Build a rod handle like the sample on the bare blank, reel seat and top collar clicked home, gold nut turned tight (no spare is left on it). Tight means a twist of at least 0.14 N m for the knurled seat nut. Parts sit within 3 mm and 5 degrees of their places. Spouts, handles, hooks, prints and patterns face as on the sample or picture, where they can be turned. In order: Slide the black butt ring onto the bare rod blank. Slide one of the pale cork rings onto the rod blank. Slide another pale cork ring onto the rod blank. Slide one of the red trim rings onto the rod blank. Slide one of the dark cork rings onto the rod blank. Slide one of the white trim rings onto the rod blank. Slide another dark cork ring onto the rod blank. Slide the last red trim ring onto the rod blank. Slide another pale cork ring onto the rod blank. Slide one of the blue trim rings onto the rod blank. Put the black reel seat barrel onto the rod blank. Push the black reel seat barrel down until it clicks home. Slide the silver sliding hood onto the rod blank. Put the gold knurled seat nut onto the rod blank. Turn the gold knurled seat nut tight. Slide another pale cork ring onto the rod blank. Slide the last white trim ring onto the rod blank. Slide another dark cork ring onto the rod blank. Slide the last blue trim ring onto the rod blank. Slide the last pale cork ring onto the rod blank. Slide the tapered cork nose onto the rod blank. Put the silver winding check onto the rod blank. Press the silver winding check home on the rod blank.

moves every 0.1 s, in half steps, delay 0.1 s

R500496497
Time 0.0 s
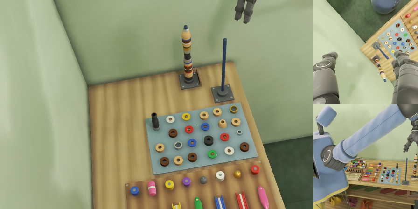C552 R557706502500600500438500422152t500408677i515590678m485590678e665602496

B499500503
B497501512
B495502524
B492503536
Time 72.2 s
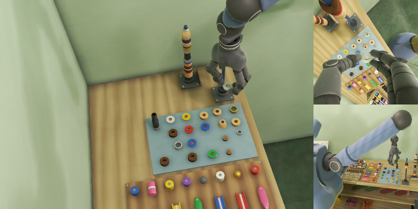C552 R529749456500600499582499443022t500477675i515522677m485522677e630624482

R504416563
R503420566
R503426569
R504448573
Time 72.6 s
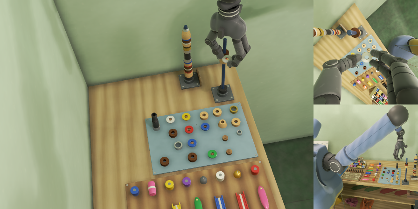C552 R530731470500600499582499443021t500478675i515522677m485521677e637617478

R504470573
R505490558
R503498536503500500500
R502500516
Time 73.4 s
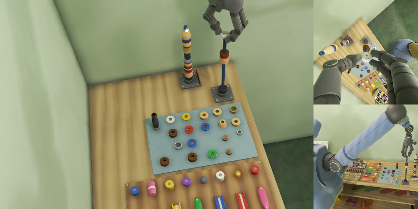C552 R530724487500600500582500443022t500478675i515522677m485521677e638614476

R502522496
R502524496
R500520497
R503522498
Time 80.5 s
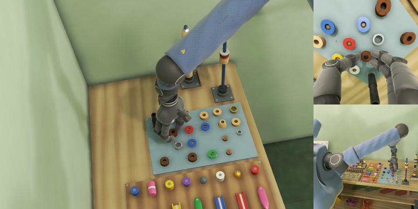C552 R481799444500600499429499430026t500474676i515523678m485523677e570654474

Ri500489497
hold
hold
R504500499m500491497
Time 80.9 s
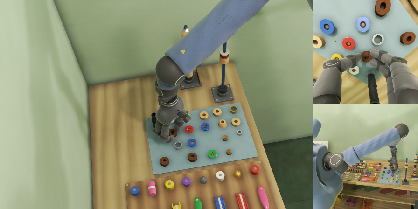C552 R480800444499600499429499430021t500478675i515522677m485521677e570654475

R503498498i500490497
R503494498
R503490498
R502486499
R502482499
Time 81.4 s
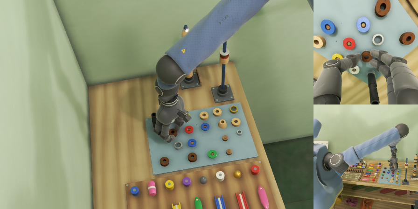C552 R481799444499600499429499430021t500478675i515521677m485521677e570654475

R504476499
R504470499
R507466502500496500500
R511464507500490500500
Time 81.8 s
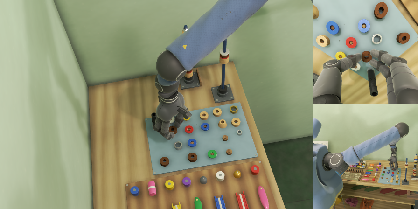C552 R481793445499600499430499429021t500478675i515521677m485521677e573651475

R517460512500482500500
R522458515500476500500
R529450521500472500500
R534442527502468499500e542482515
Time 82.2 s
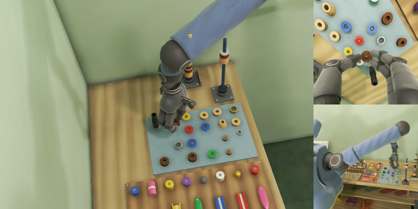C552 R485786448499600499440498420021t500478675i515521677m485521677e578648477

R534436527502464499500
R537436527502462499500
R537436527500460500500
R538436529502460499500
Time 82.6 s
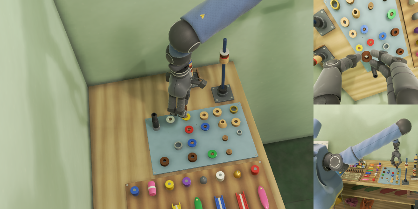C552 R493771455498600499468498405021t500478675i515521677m485521677e593641481

R538436529500462497500
R536434530500462497500
R536434530502462499500
R538434529502462499500
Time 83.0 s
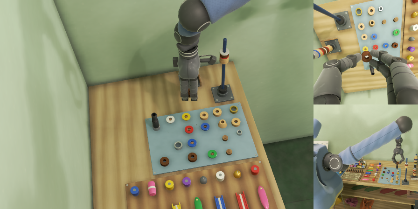C552 R500760461499600498493498400021t500478675i515521677m485521677e601636482

R537436527502462499500
R535436528502462499500
R535436528502462499500
R536434530502462499500
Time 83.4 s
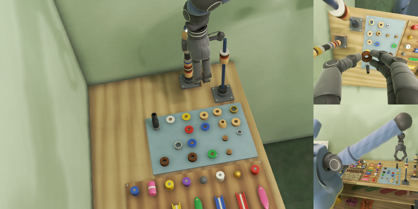C552 R507746468499600499522499402021t500478675i515521677m485521677e612630482

R538434529502462499500
R538436529502462499500
R538436529502462499500
R539440530502462499500e534458476
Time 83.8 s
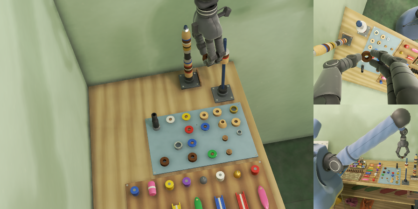C552 R516731475499600499552500415021t500478675i515521677m485521677e625621479

R542448533502462499500e535458473
R544458534502462499500e534470481
R544476534500464500500e532484492
R542490533500466500500e529492498
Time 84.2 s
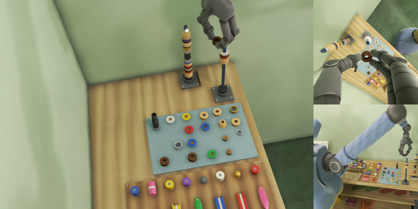C552 R525723483499600499574500432021t500478675i515521677m485521677e635614475

R533498525502476499500e517498499
R521500514502484499500
R511500504
hold
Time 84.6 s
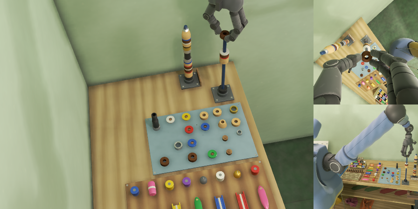C552 R530724487500600499582500443021t500478675i515521677m485521677e639613475

R503496498
hold
R502498499
R502508499
R502518496
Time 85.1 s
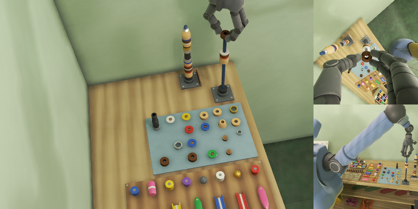C552 R530724488500600500582500443021t500478675i515521677m485521677e639613475

R502522496
R503522498
R503530498
R503540498
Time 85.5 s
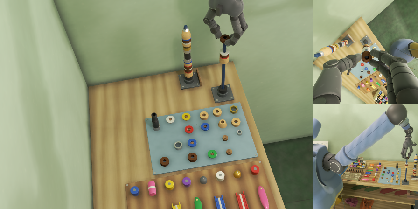C552 R530729487500600500582500443021t500478675i515521677m485521677e638615477

R502548499
R502548499
R503542498
R503534498t500508498i500493498m500493498
